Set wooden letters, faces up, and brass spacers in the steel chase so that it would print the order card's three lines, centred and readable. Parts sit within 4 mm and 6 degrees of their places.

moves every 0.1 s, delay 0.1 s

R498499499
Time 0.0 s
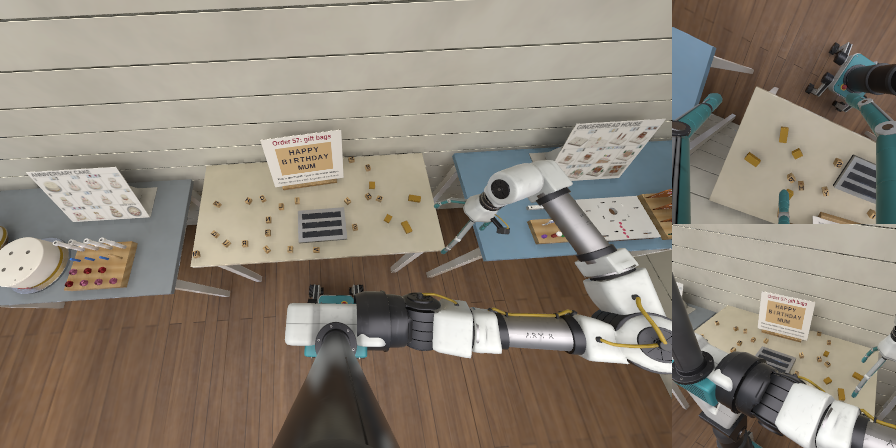C569 R602691315500600500400500504175t500404700i583548700m417548700e638623234

R498501499
R498505500e498501496
R498512500e496505496
R499520500e495510495
R498528500e495516495
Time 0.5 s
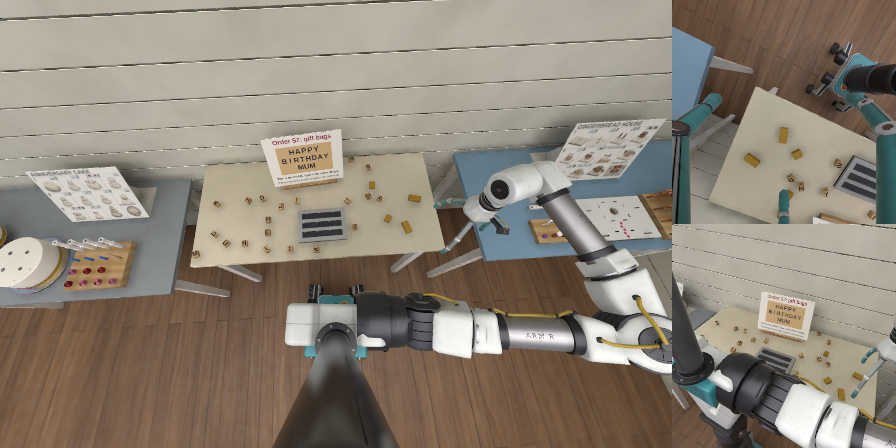C569 R602692315500600500400500504175t500404700i583548700m417548700e638622234

R499534500e496520496
R498534500e496521497
R499531500e497522497
R498527499e497521497
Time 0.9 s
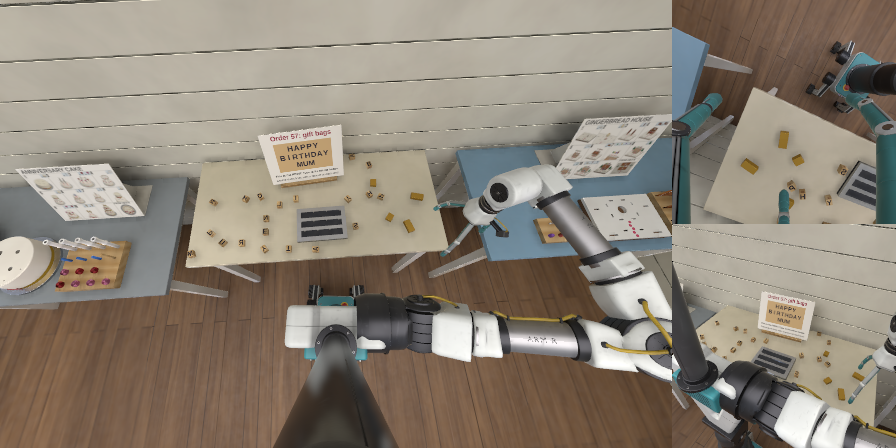C569 R602693313500600500400500504175t500404700i583548700m417548700e636618231

R498524499e497521497
R498523499e497520497
R499523499e496519498
R499523500e496519498
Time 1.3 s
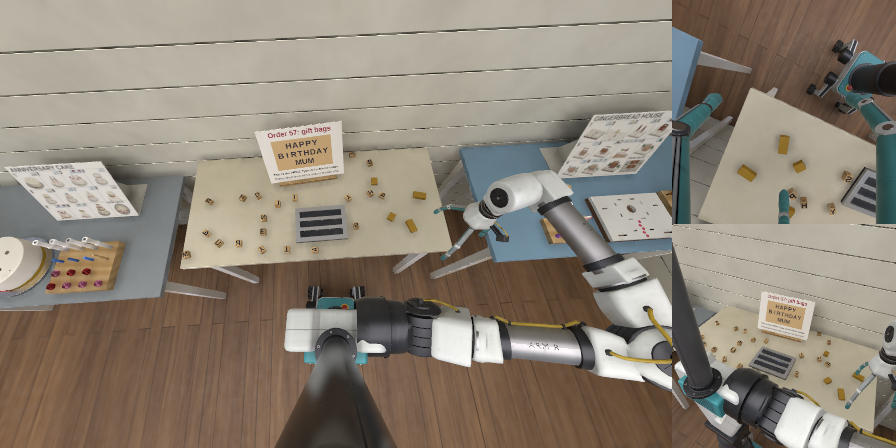C569 R602694310500600500400500504175t500404700i583548700m417548700e635616228

R498523500500500500500e496520498
R498525500e496521498
R499526499e495520498
R499525499e495519497
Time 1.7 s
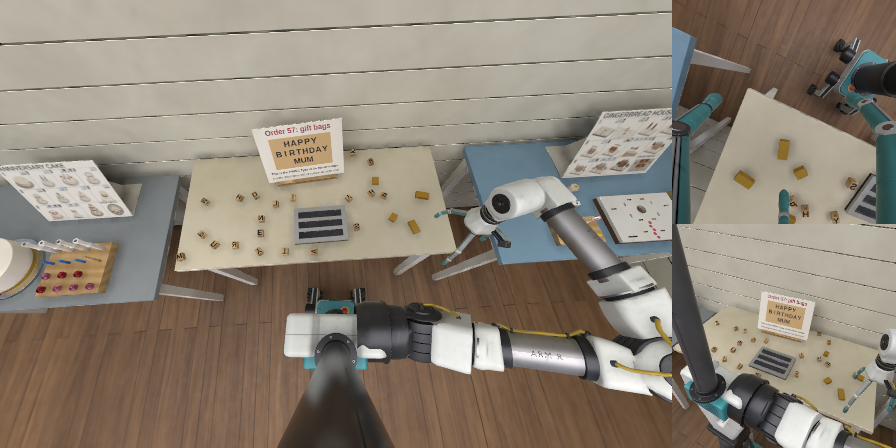C569 R602693305500600499400500504175t500404700i583548700m417548700e633614223

R499524499e494518497
R498522499e493517496
R498517498e491515495
R499510499e492508494
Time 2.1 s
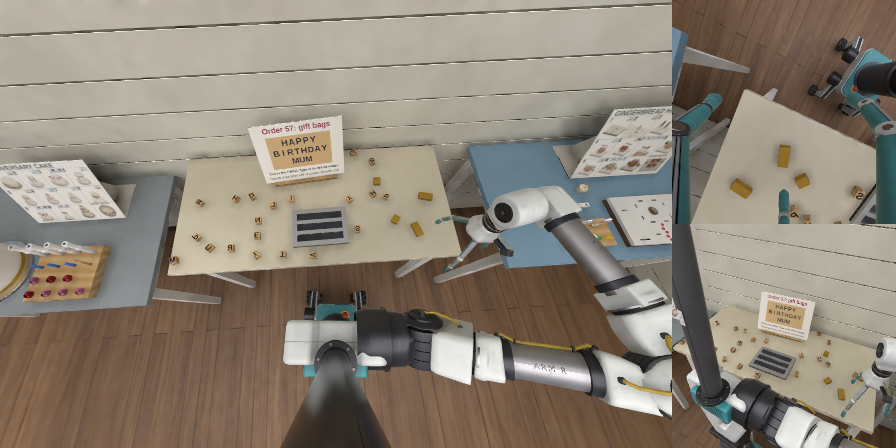C569 R602693299500600499400500504175t500404700i583548700m417548700e631611215

R499503499e494502496
hold
hold
hold
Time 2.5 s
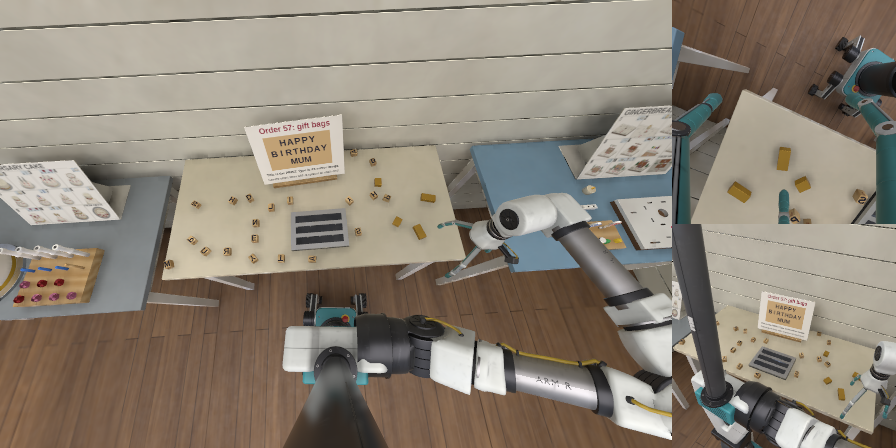C569 R602691296500600500400500504175t500404700i583548700m417548700e629607211

R499500499t500504500i496498500m504498500
Rt500508500i492496501m508496501
Rt500527506i475486507m525486507
Rt500529506i475485506m525485506
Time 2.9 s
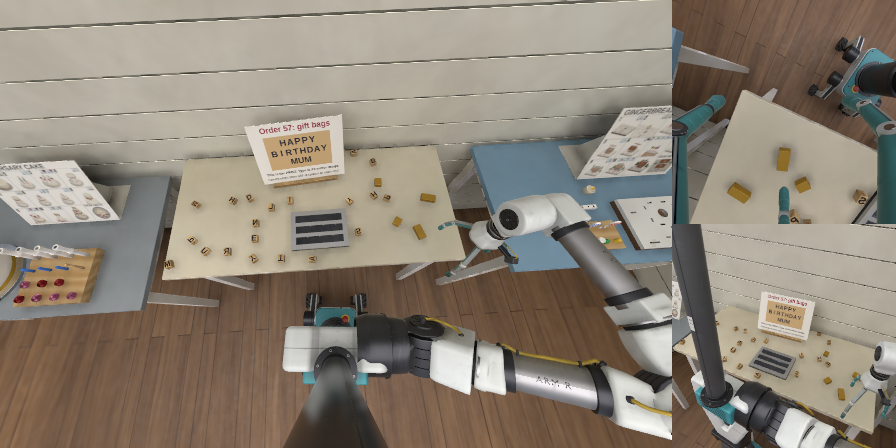C569 R602691295500600500400500504156t500415701i573543702m427543702e629607211

Rt500527503i475485504m525485504
Rt500515500i475485502m525485502
Rt500512499i475486500m525486500
Rt500512498i475486498m525486498
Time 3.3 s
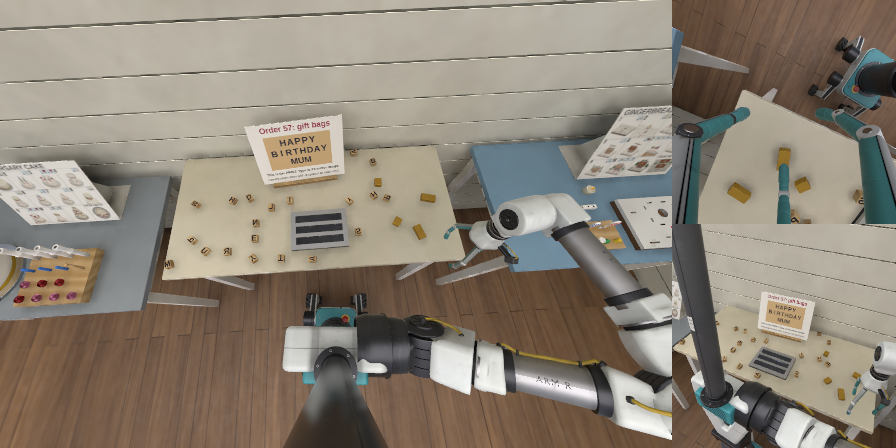C569 R602691295500600500400500504092t500443705i543525707m457525707e629607211

Rt500511498i481489497m519489497
Rt500510497i486492496m514492496
Rt500509496i489494495m511494495
Rt500507497i493496496m507496496
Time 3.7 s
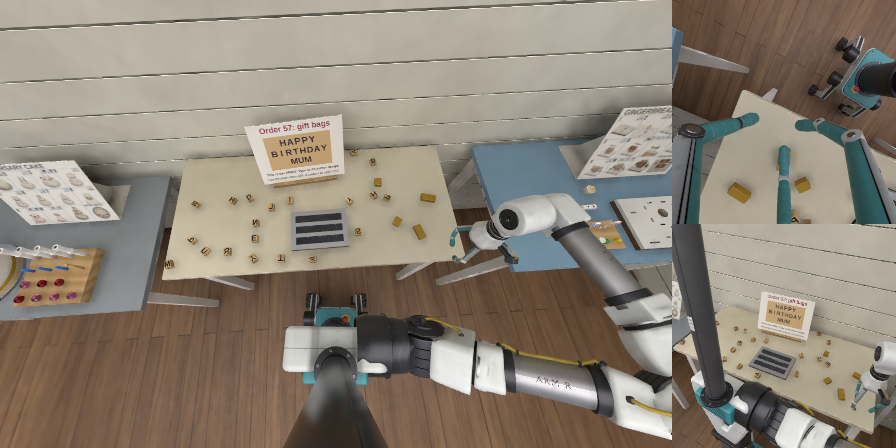C569 R602691295500600500400500504045t500457702i519511703m481511703e629607211

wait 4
R498498499
R497498499
hold
hold
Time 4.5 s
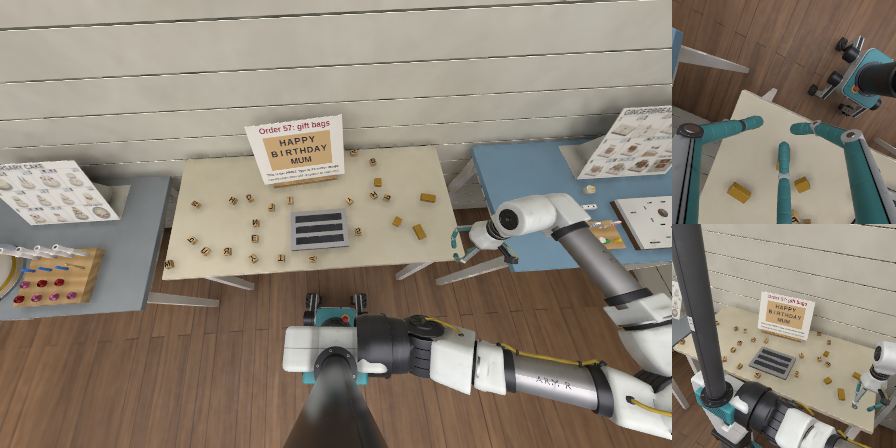C569 R602691295500600500400500504034t500462699i514508700m486508700e629607211

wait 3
R500500499
R501502498501501501500e504510496
R502505498501501502500e508517494
R503508498501501503500e512525494
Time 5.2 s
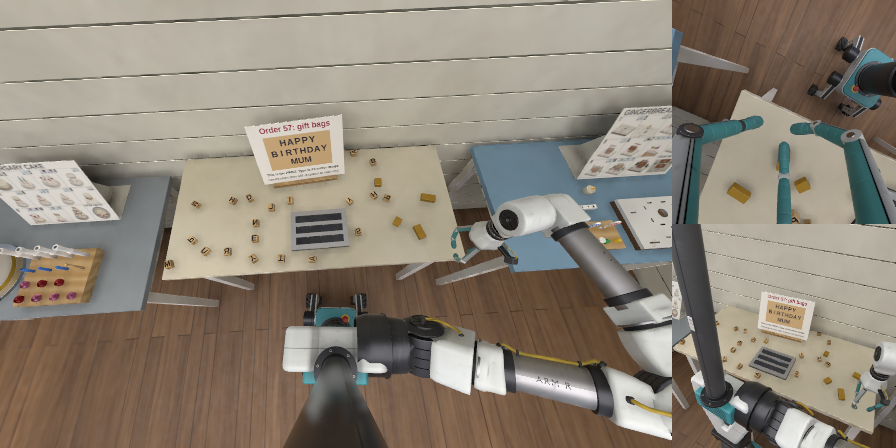C569 R602691295499600500400499505034t500462699i514508700m486508700e629607211

R503512499501501504500e514531495
R502516501501501505500e516536497
R500520502501500505500e518542498
R497522504501499505500e518546503
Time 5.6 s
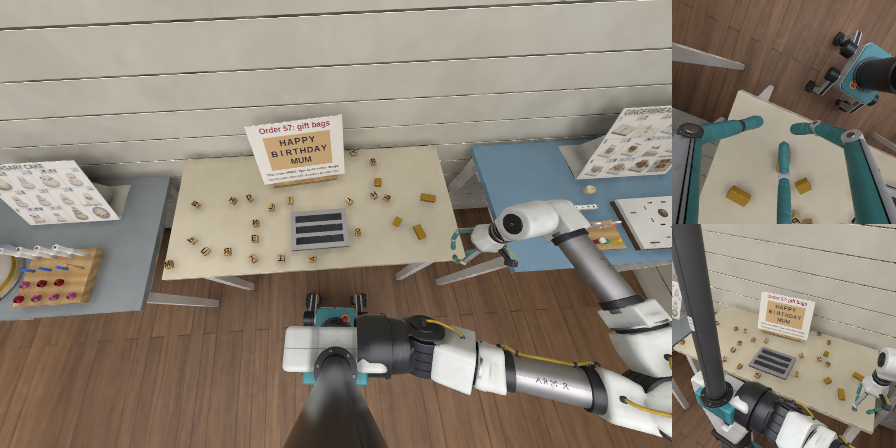C569 R603696295494600501400494506034t500462699i514508700m486508700e634619209

R494525506501498505500e517548508
R490526510500497505500e517551514
R486527513500495505500e515551521
R482526517500493504500e513550528
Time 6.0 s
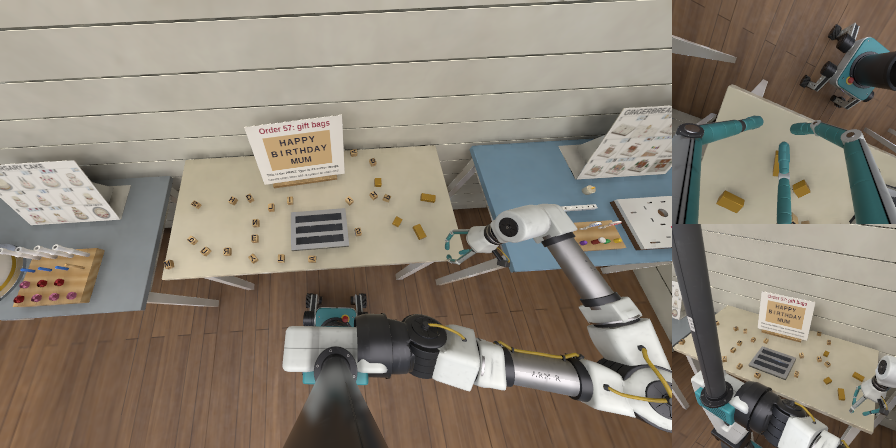C569 R600705298488599502401488503034t500462699i514508700m486508700e640635213

R479525520500491502500e510545535
R476522523500490500500e508541540
R474519525500489499500e505534544
R473516526501489497500
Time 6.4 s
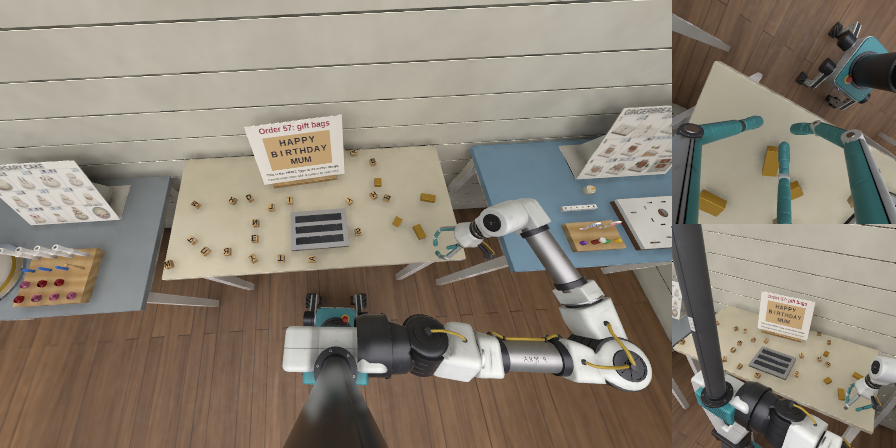C569 R595712304485599501401485494034t500462699i514508700m486508700e642646222

R474512526501489495500e500521547
R475508525501489493500
R478504525502489492500e495510546
R480501523502489491500e494500542
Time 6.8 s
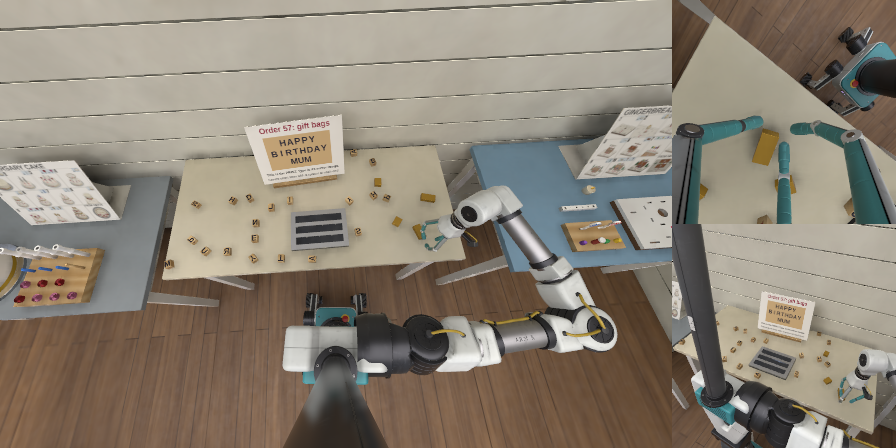C569 R587717314491600499402491480034t500462699i514508700m486508700e642656242

R484499522502490491500e494492536
R486496519502491491500e492489534
R490495516502493492500e492491528
R492495513502495493500e493492522
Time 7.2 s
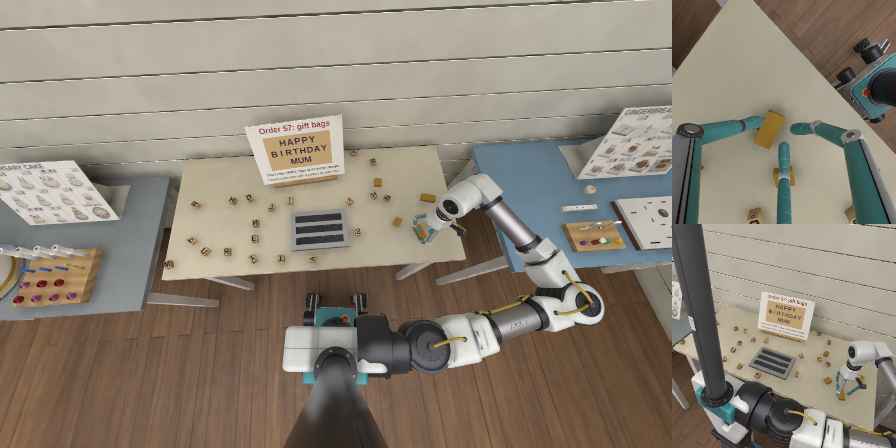C569 R583716320501600501405501470034t500462699i514508700m486508700e640653253

R495496509502496494500e496494513
R496497506
hold
hold
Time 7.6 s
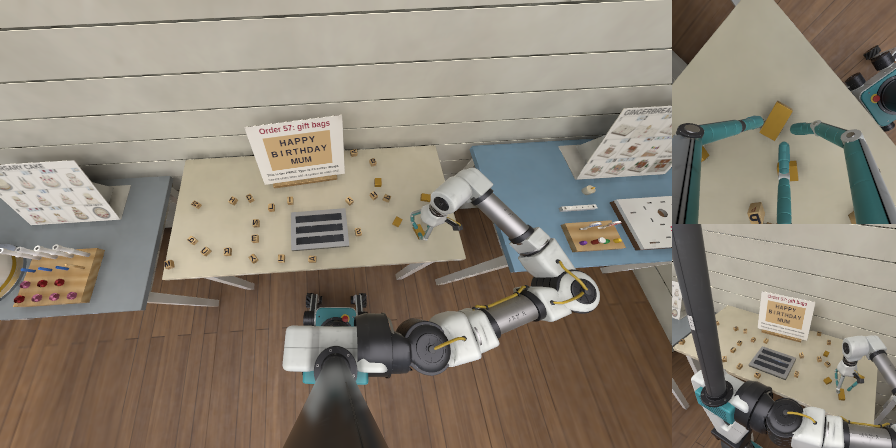C569 R583716323506600502406506467034t500462699i514508700m486508700e639652258

hold
hold
R498513499500500499500
R498527499
R499532499
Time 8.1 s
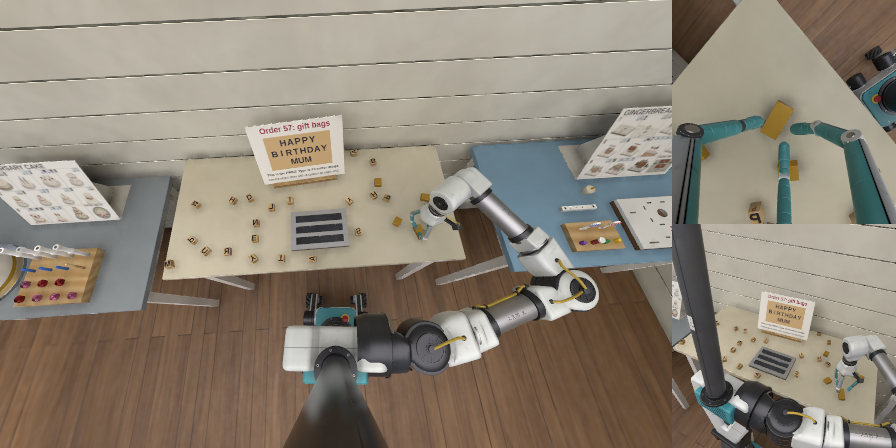C569 R583718324506600502406507467034t500462699i514508700m486508700e639653259

R499526499
hold
R499506499
R499501499
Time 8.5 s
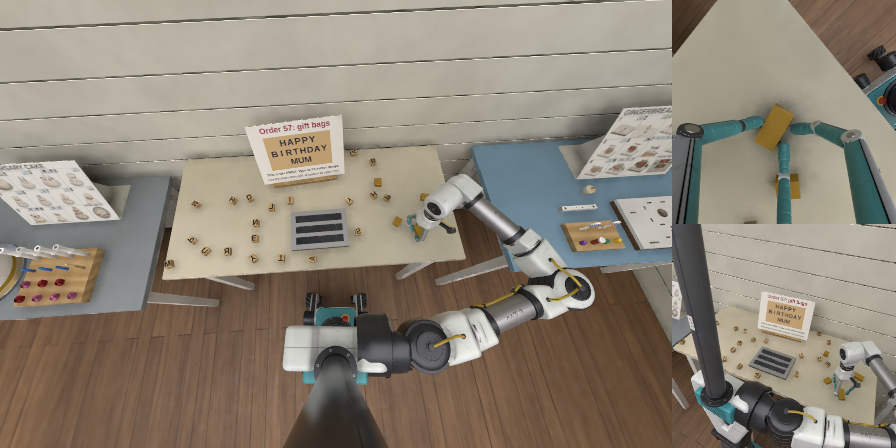C569 R583726324507600502406507467034t500462699i514508700m486508700e639654259

hold
hold
Rt500508500i494496500m506496500
hold
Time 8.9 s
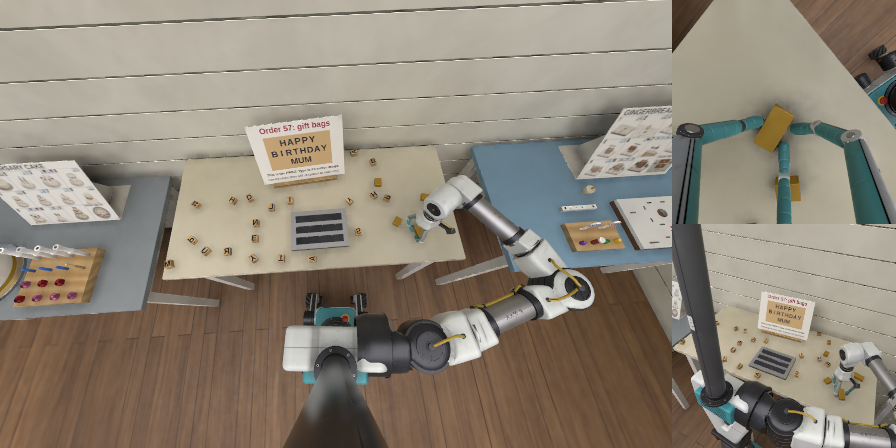C569 R583726324507600502406507467033t500462699i514508700m486508700e639655258

Rt500508500i493496500m507496500
Rt500509500i493495499m507495499
Ri493494499m507494499
Rt500511499i493493498m507493498
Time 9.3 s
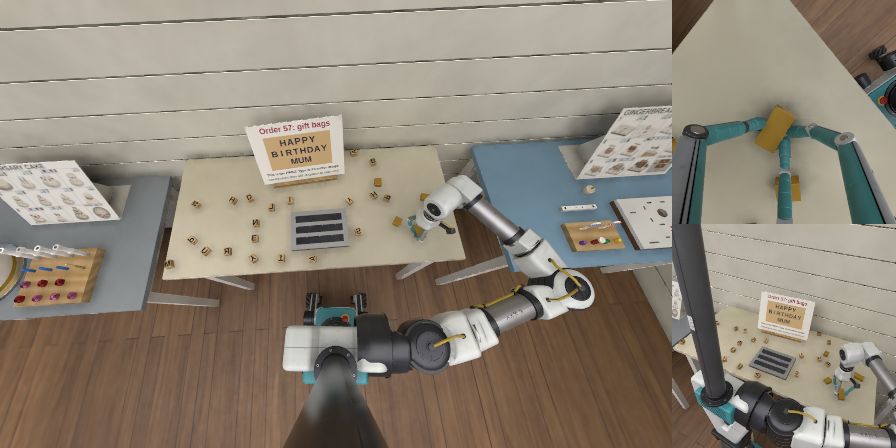C569 R583726324507600502406507467021t500467701i507506701m493506701e639655259

Rt500514497i493491497m507491497
Ri493489495m507490495
Ri495489496m505489496
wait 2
R499494499
R499488499
R499479499
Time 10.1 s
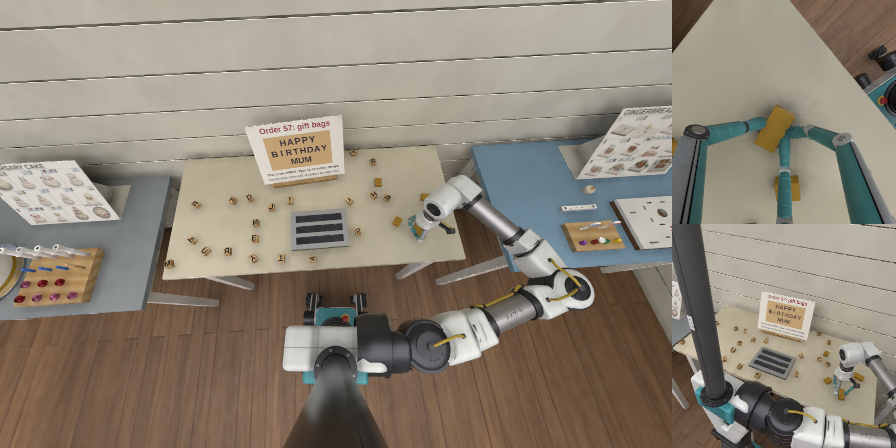C569 R583726324507600502406507467019t500466701i506504700m494504700e639654258

R497471499501499500500
R487470498500495500500
R474474496499489500500
R455481494498481500500e489494530
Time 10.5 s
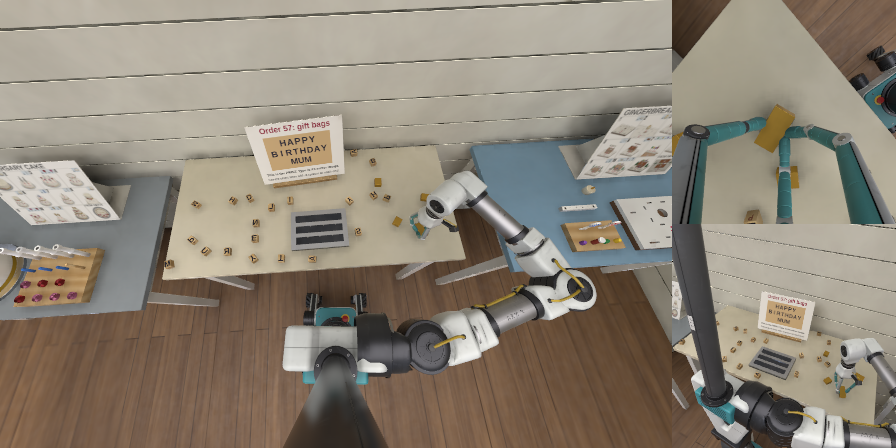C569 R581718324506600502407507465019t500466701i506504700m494504700e638653261

R441487493498474500500e483491540
R431490492498469501500
R426493491498467501500
R425494490498467501500
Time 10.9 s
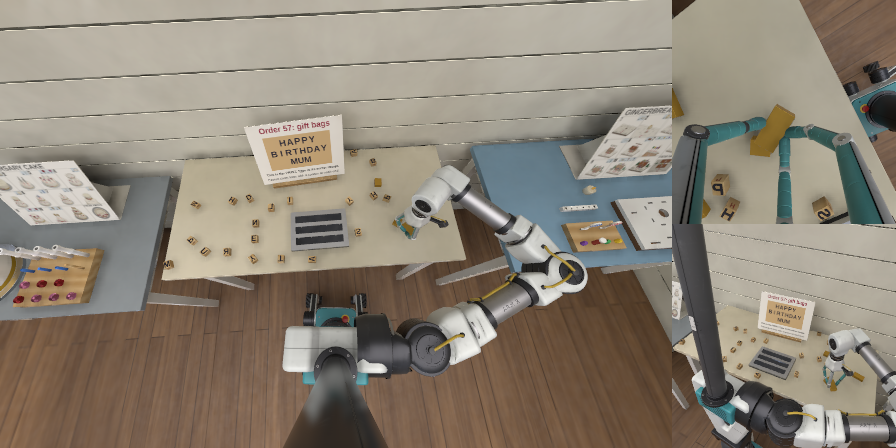C569 R566714322506600502417506444019t500466701i506504700m494504700e634650271

R425496490498467501500
R425497490498467502500
R425499490498467502500e453499552
R425501490498467502500e449499550
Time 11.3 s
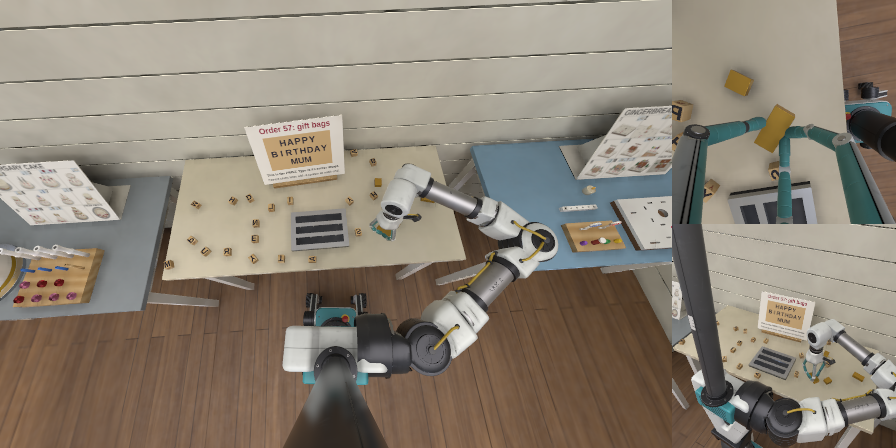C569 R540713320504600501447503416019t500466701i506504700m494504700e618649294

R426502490498467502500e445500547
R426503490498466502500e442502544
R427504490499467502500e440504540
R437504491499472502500e448504531
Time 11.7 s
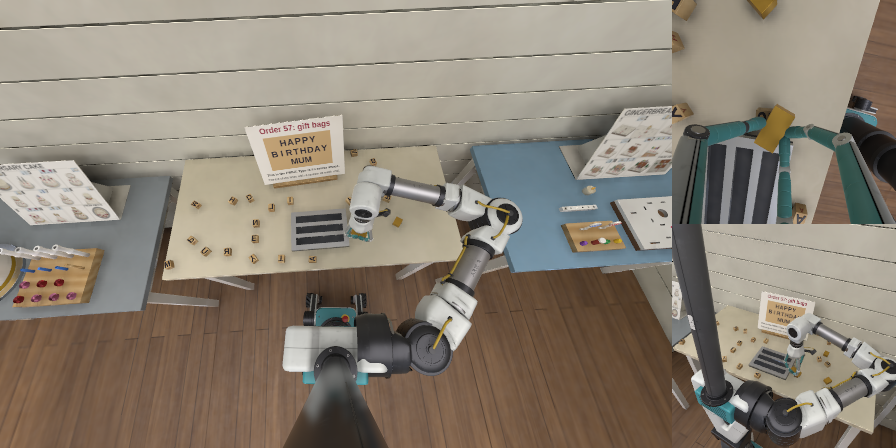C569 R517715317502600500480500402019t500466701i506504700m494504700e600649310

R449503493500478502500
R469501495500486502500
hold
hold
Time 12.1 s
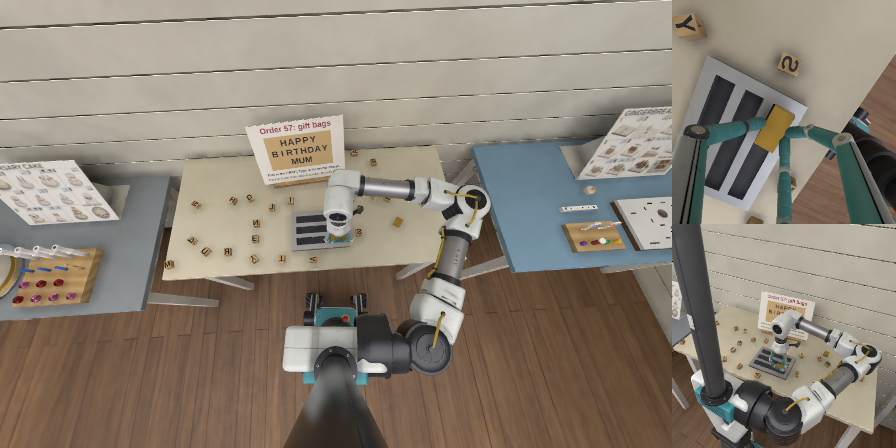C569 R502716316501600499504499400019t500466701i506504700m494504700e590650317

R498498499
hold
hold
R500500499
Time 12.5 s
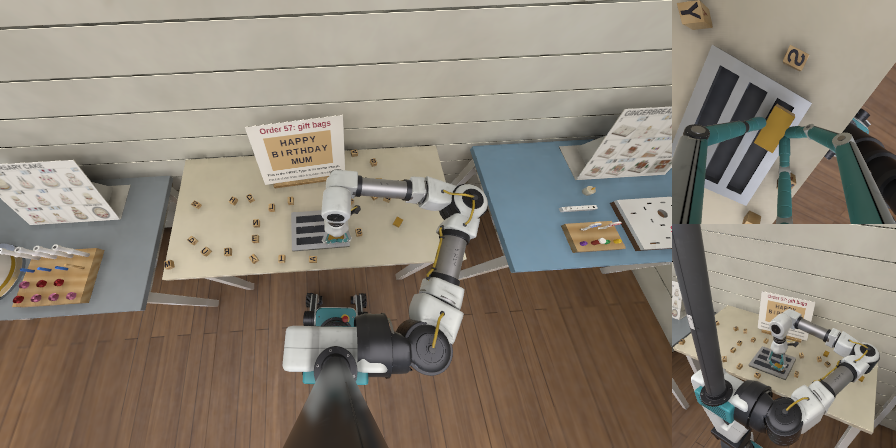C569 R501716316500600499506499400019t500466701i506504700m494504700e589650317

R501502499499501501500
R501507499
R501511499
R500513499
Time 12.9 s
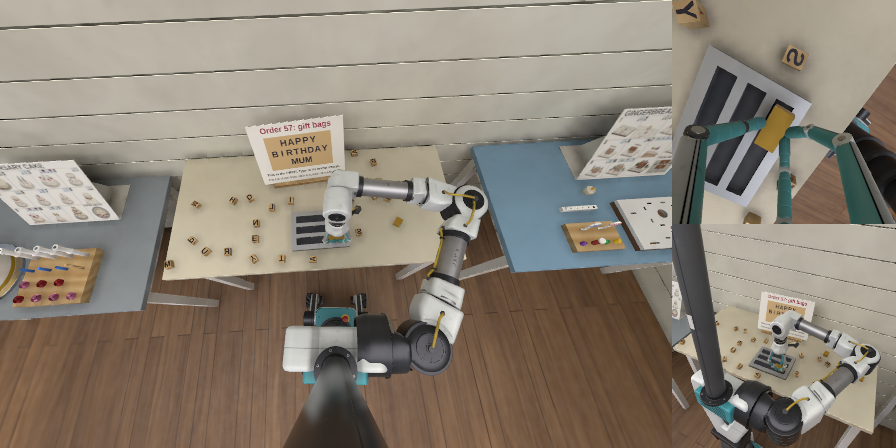C569 R501718316499600498505498400019t500466701i506504700m494504700e590651316

R499511499
R499507500
R499503501
R499501501
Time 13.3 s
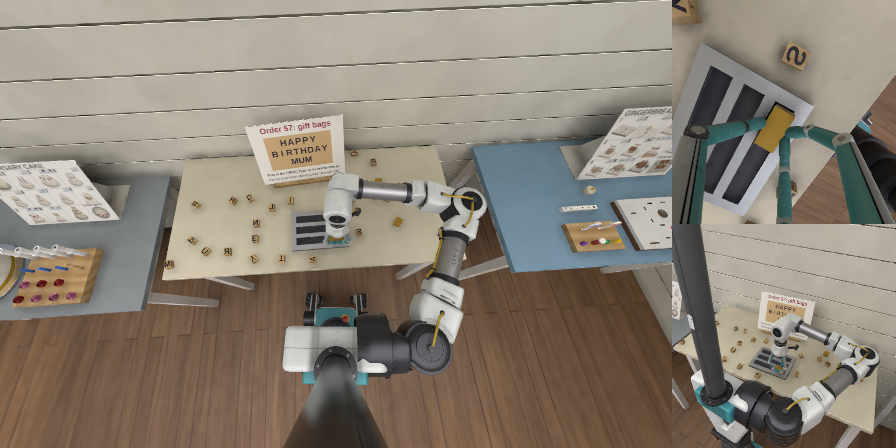C569 R502721316499600498505498400019t500466701i506504700m494504700e591653316

R499500501
R499502499503499500500
R500503497506499500500
R500504496508500500500
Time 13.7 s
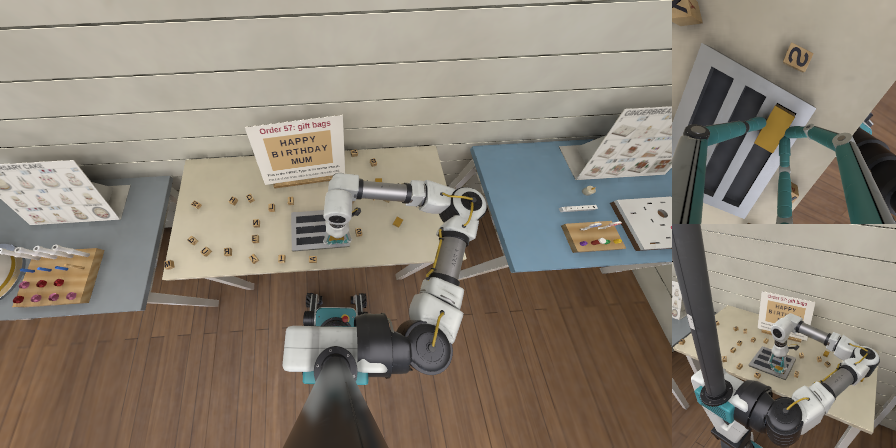C569 R502722316499600499505499400019t500466701i506504700m494504700e591654316

R501503496508500500500
R500502496
hold
R499500498501500500500
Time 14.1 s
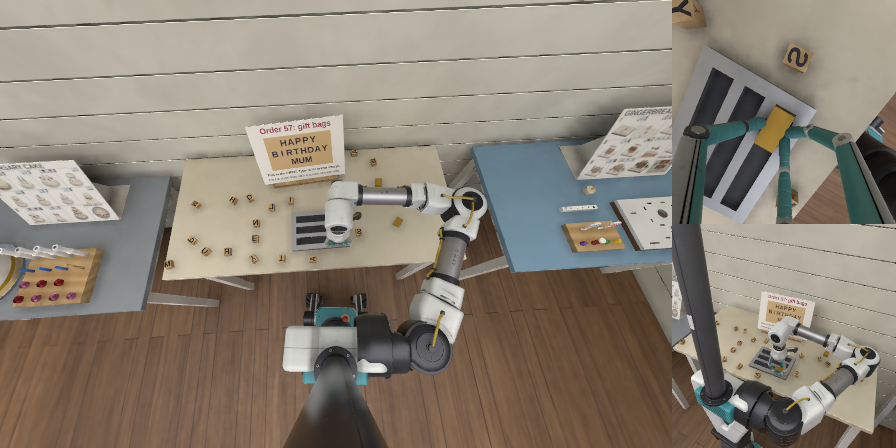C569 R502724316499600507505507400019t500466701i506504700m494504700e591653316

Rt500513498m500499500
Rt500514497m500499499
Ri496492497
Rt500498498i506503499m494503499
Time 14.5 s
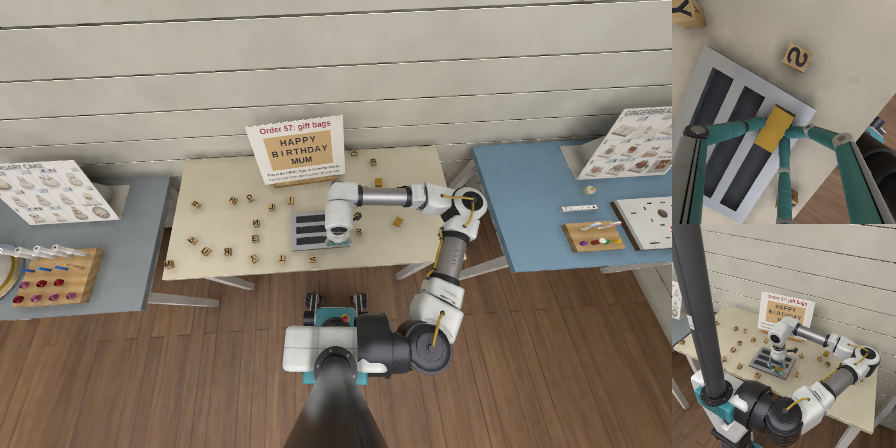C569 R502724316499600507505507400019t500466701i505504700m494505700e591653316

Rt500493499i505502499m494502499
Rt500491500i506502499m493501500
Rt500489501i509503501m494502501
Rt500497501i503502501m499501501
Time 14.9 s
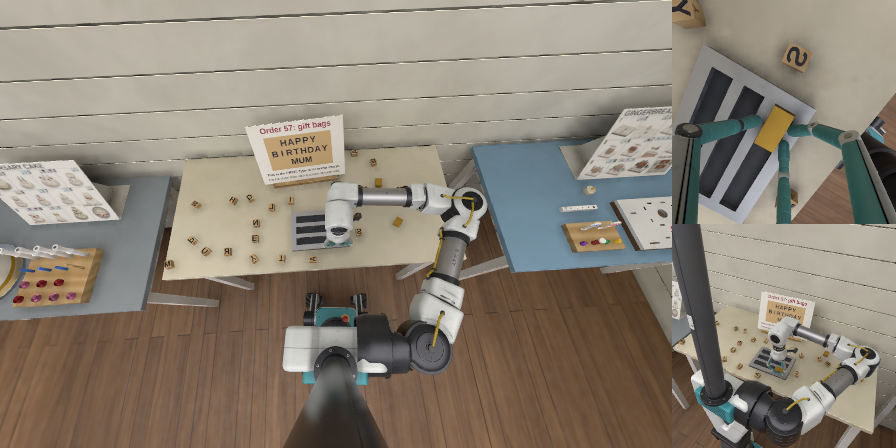C569 R502724316499600507505507400032t500458700i511506699m488506699e591653316

Rt500501500i500501501m500502502
Rt500504500i496499501m504501501
Ri494499501m506500501
Ri497499501m507501501
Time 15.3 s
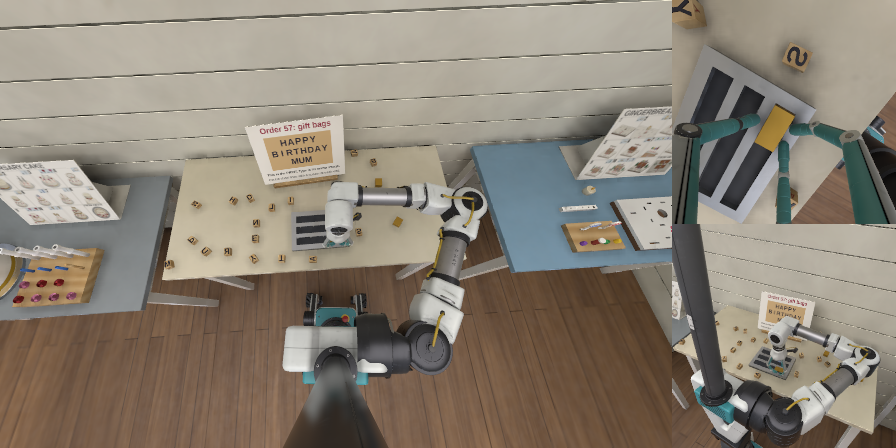C569 R502723316499600507505507400032t500458700i511507700m489507700e591653316

hold
Ri502501500m501501500
Ri504501500m496501500
Ri506502499m494500499
R500500499i507502499m493499498
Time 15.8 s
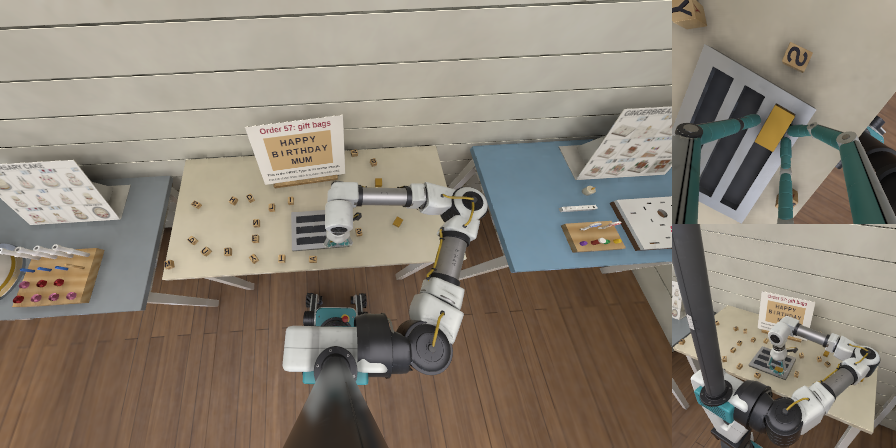C569 R502723316499600507505507400030t500458700i510507700m492507700e591653316

R500498499i504501499m493498499
R499489499i501500501m497499500
R501479500500499500500i497499501m501501501
R512478503500495500500i496499501m503501501
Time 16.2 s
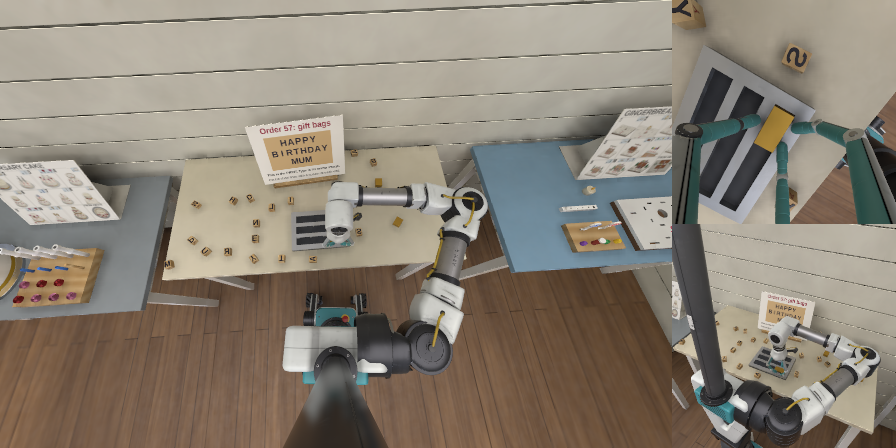C569 R502722316499600507505507400037t500459700i515508700m485506699e591652316

R527483507500489500500t500502500i498499500m502501501
R548489514500481499500t500503500m501501500
R566491519500473499500i501500500m500501500
R577492522500469499500t500502499e573502445
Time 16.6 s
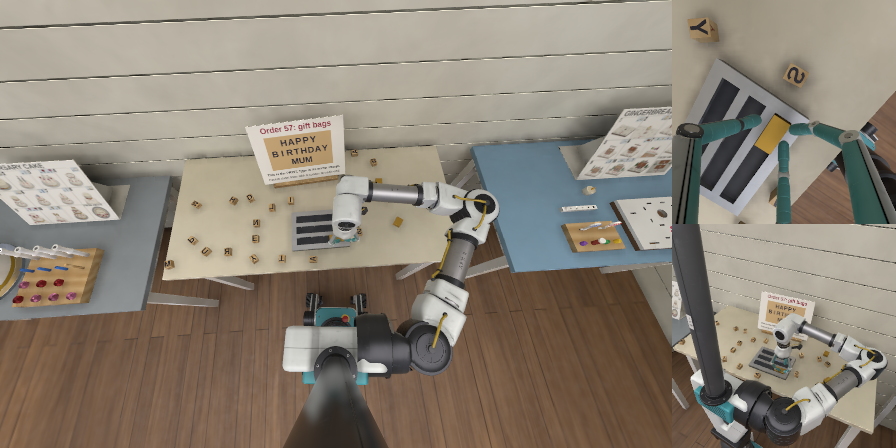C569 R509717318498600507515507401033t500460700i512507700m487507700e599651312

R582494523500467499500e572503438
R583497523500466499500e564505436
R583501524500465499500e555505436
R583504524500465499500
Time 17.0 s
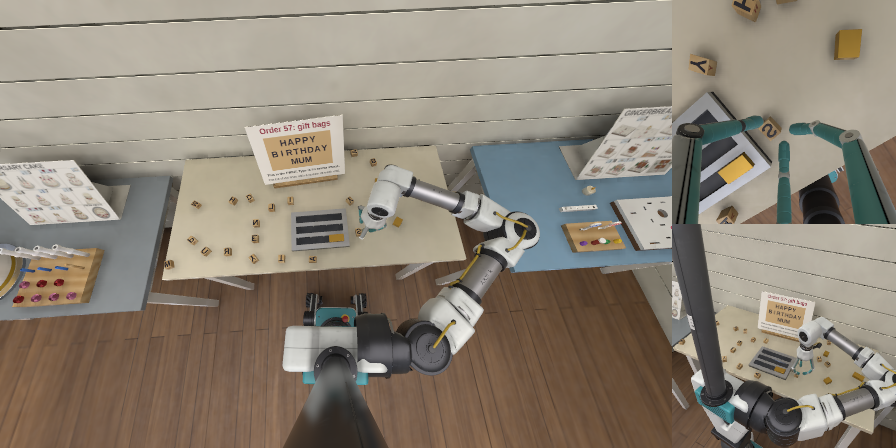C569 R534716325496600506547507412032t500462699i513507700m487508700e620652293

R581506524501466499500
R570507520501471499500
R556506516501477499500
R535504509501485499500
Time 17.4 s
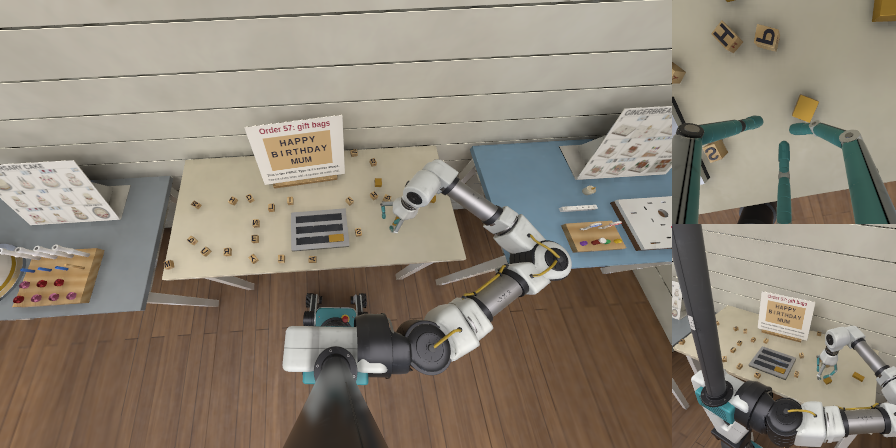C569 R559717332494600504576507435032t500462699i513507700m487508700e633653275

hold
hold
hold
hold
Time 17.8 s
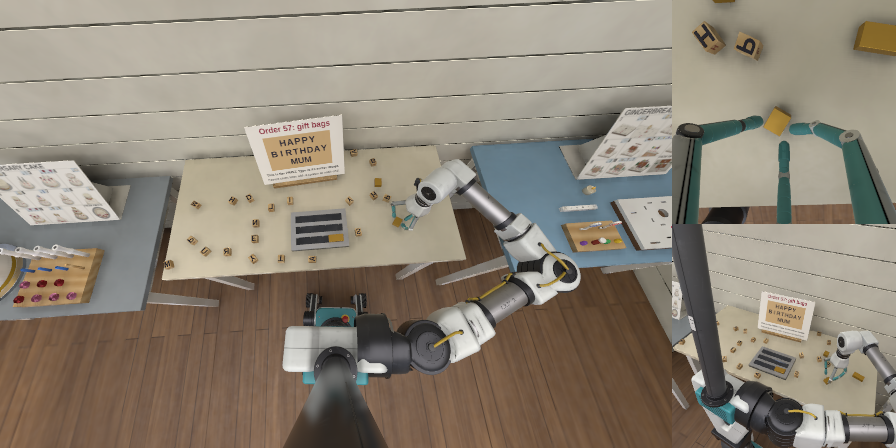C569 R568719334494600504583507445032t500462699i513507700m487508700e635654269

hold
R499502500
R500506500500501500500
R500514500
R500519500
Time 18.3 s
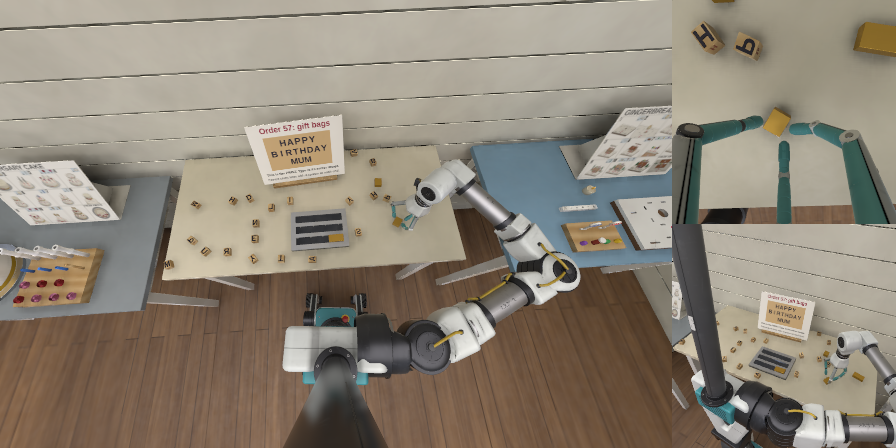C569 R568720334495600504583507445032t500462699i513507700m487508700e635655269

R499519499
R499514500
R499508499
hold
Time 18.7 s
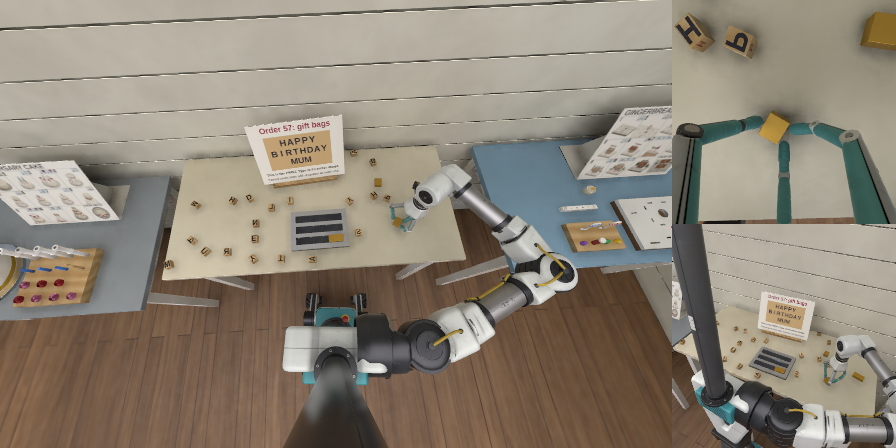C569 R569725334495600504583507445032t500462699i513507700m487508700e635656269

hold
hold
hold
Rt500507500i494497500m505497500
hold
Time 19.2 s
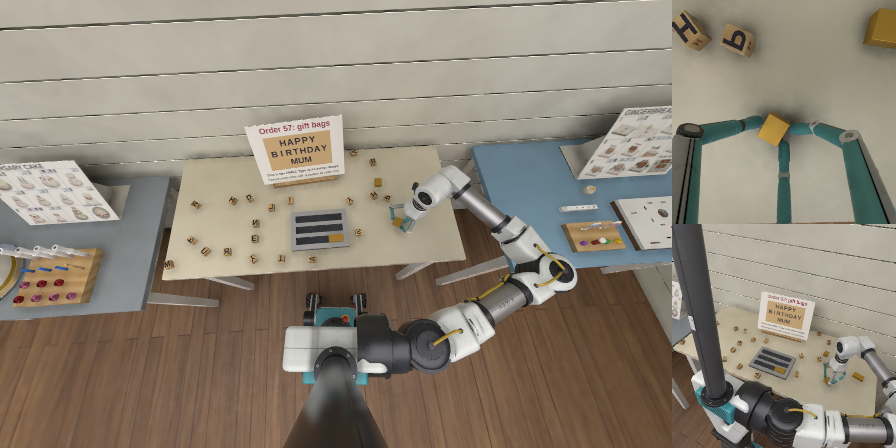C569 R569726334495600504583507445030t500463699i512507700m488507700e635657269

Rt500507501i494497500m506496500
Rt500507500i493495499m506496499
Rt500508500i493494498m506495499
Rt500511498i492492496m507493497
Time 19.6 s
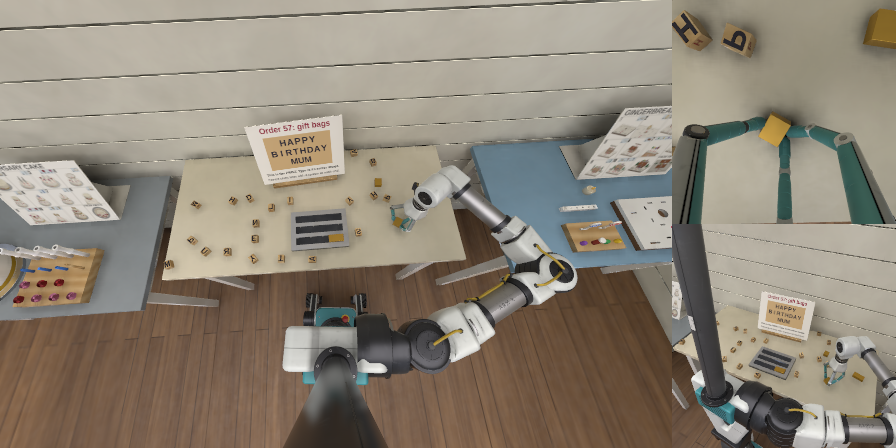C569 R569726334494600504583507445020t500466701i506505701m494505701e635657269

Rt500512498i494491497m506491497
Ri496490497m506490497
Ri497489496m505489496
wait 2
R499494499
